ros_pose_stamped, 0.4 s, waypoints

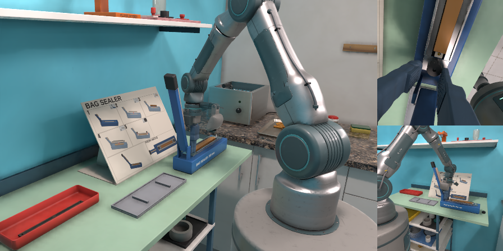R 451 266 83, -10 0 -99, -52 -85 5, 33. Base. Camera -635 306 514, 96 -2 -30, -1 -100 4
pose: {position: {x: 0.4510, y: 0.2661, z: 0.0832}, orientation: {x: 0.961, y: -0.272, z: -0.050, w: 0.012}}
gripper: {position: 0.0334}
base: {forward: 0.0000, left: 0.0000, turn_left: 0.000}

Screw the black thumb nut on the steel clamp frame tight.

pose: {position: {x: 0.4708, y: 0.2559, z: 0.0832}, orientation: {x: 0.961, y: -0.273, z: -0.051, w: 0.011}}
base: {forward: -0.0006, left: 0.0003, turn_left: 0.000}
